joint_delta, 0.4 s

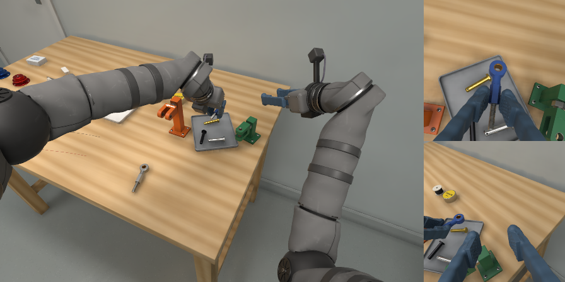R joints 30 -10 22 107 165 103 -70, 688 -249 974, 80 29 -52, 34 -94 0, 38. L joints 83 3 -99 58 -125 56 -161, 739 -90 895, 49 -28 -82, -50 -86 0, 15. Camera 136 -12 1384, 70 -8 -71, -11 -99 0

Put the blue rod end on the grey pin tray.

R505497508500493511486503 L452448500401510450469486
